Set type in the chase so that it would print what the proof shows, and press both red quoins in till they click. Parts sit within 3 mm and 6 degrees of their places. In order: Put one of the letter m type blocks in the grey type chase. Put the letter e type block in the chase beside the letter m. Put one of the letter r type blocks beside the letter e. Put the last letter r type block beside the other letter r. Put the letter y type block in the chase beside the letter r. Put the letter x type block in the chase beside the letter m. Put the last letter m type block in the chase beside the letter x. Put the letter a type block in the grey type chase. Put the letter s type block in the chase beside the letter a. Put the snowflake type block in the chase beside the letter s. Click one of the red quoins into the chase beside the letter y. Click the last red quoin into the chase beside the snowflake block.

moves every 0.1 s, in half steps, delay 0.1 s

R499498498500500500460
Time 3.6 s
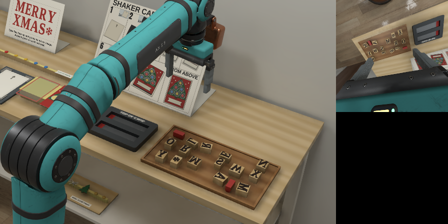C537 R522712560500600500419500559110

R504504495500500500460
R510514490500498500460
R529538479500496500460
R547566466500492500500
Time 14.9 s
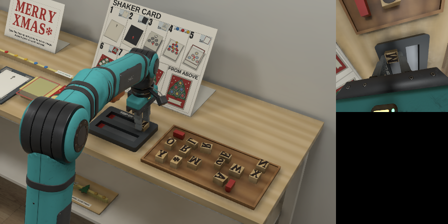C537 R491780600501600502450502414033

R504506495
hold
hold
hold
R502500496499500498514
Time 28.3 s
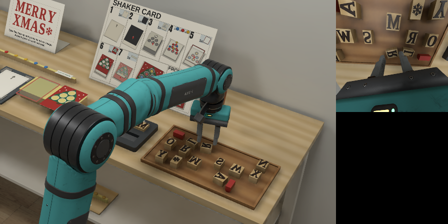C537 R541775576500600500403500524038

R500498500
hold
R500500500500500500472
R498508499
R498516499
R496520499
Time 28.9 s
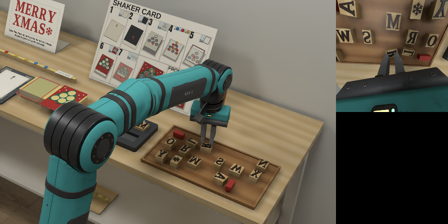C537 R541776576500600500403500524010

R498518499
R501512498
R505506497
R509502496
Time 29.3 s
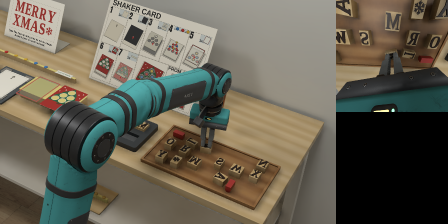C537 R541778576500600500403500524010

R511500495
R509496496
R505492497500500500531
R500488498
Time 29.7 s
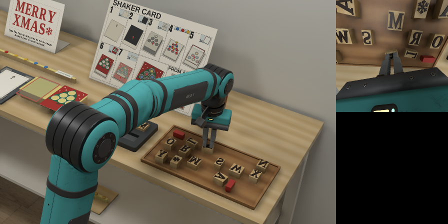C537 R542778576500600500403500524018

R498484499
hold
R498490500
hold
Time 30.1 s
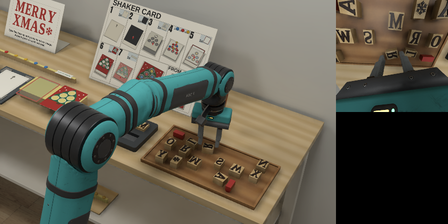C537 R542777576500600500403500524041

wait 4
R500500498
R499504496
R499512496
R498518499
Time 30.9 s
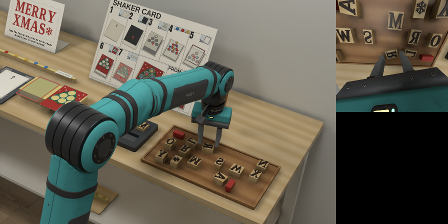C537 R542777576500600500403500524041

R498520499
R498518499
hold
R500504498
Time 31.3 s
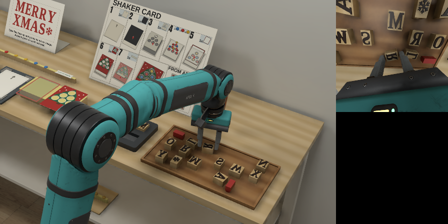C537 R542780576500600500403500524041

hold
R500498498500500500483
hold
hold
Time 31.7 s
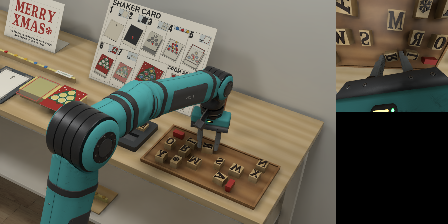C537 R542781576500600500403500524033

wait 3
R498486500
R498470500
R496450501
R490438502500496500500
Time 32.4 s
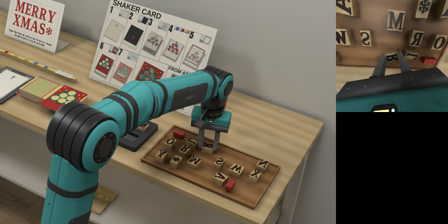C537 R542779576500600500403500524033

R468436514500482498500
R443444527500466498500
R405462544501444496500
R374478559501426496500
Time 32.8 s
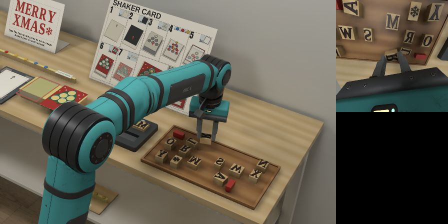C537 R537770578501600500401501515033

R351488570502412496500
R337494577502404496500
R330498580502400496500
R328502582503400497500
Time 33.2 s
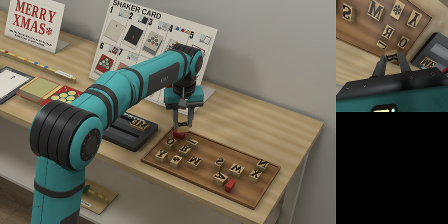C537 R519768587503600501403503477033

R333508579503402497500
R341518575504406497500
R364526565504420498500
R393530551504438498500
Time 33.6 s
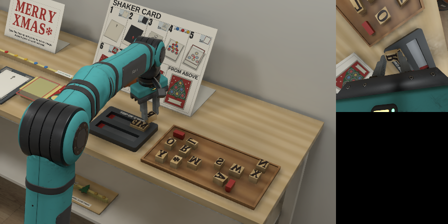C537 R491770601505600504431506428033

R431524533503460500500
R460516517503476500500
hold
hold
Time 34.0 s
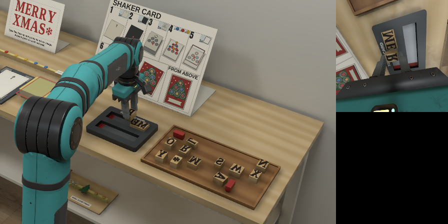C537 R480774606504600506449508414033

hold
hold
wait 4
R502498496
hold
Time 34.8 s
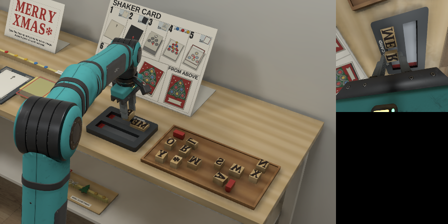C537 R479774607504600507450508414033

hold
R501508497
R501518497
R501522497500502500500
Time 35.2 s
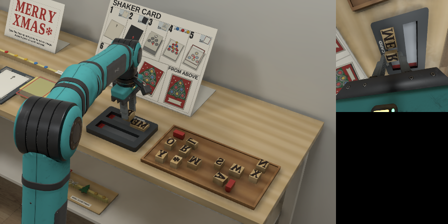C537 R480775606504600507450508414033

R501520497
R501514495
R500508493498500501500
R501508495495500503500
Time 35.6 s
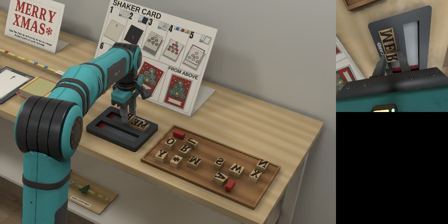C537 R480778606504600507449508414033

R502508496490500506500
R503512498488500507500
R503514498490500506500
R505512497493500504500
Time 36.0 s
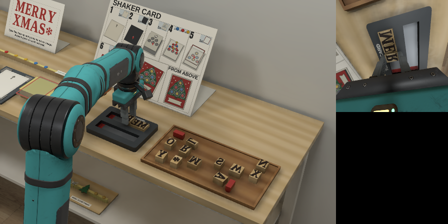C537 R480780606501600502449503414033

R505508497
hold
hold
R502500496500500500514
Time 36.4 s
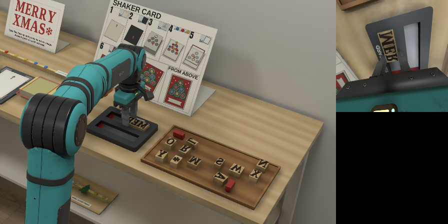C537 R480781606500600500449500414033

R502500496500500500507
hold
hold
R501494497
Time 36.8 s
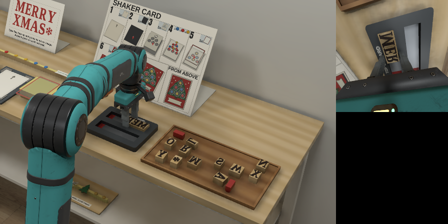C537 R481781606500600500449500414040

R501486497
R501474497
R506456494
R515444486
R537442469
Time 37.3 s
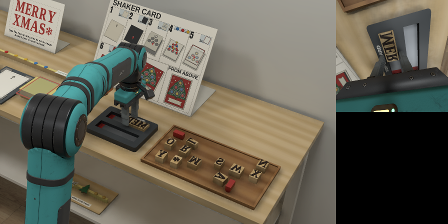C537 R481779606500600500449500414040

R561450450500502500500
R591466426500504500500
R614480409
R628490395500506500500
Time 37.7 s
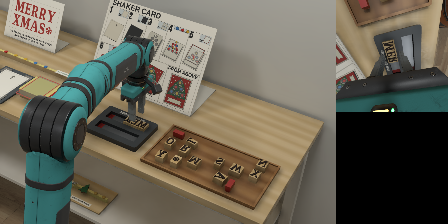C537 R490771598500600500448500414040

R637496391
R637506390500506500500
R630512395
R610520409499504498500
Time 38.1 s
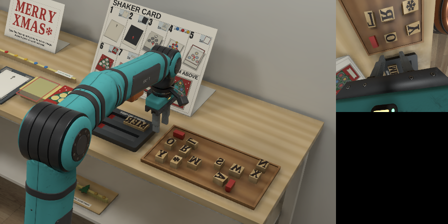C537 R510771583499600500446500416040

R587520428
R555518452
R531512475499502498500
R514506488
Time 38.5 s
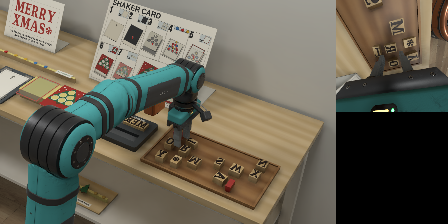C537 R523774573499600500445500416040

hold
hold
hold
hold
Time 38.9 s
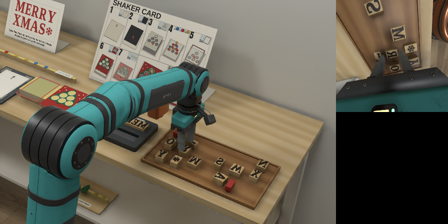C537 R524775571500600500444500417040

R499506498
R499514498
R499522498
R499526498
R499524498
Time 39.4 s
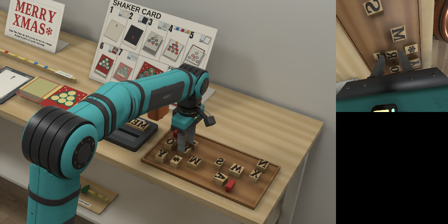C537 R524777571500600500444500417040

R499518498
hold
hold
R499500498
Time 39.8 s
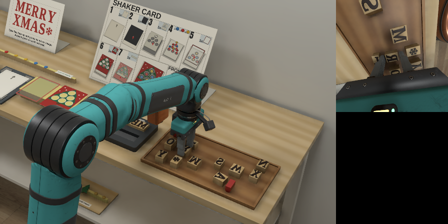C537 R524780571500600500444500417040

R499498498502500499484
hold
hold
R499498498500500500500
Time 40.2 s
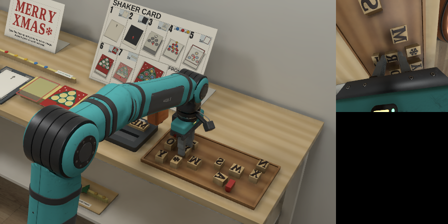C537 R524780572500600500444500417033

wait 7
R497486499
R497472499
R497452499500502500500
R497438502500508500500
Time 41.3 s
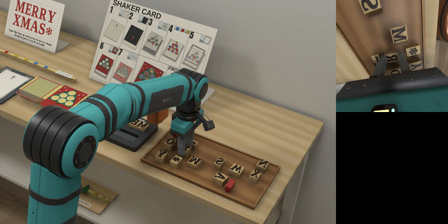C537 R524779572500600500444500417033

R489436509500522500500
R478444517500540500500
R464462528502564499500
R450478537502586499500
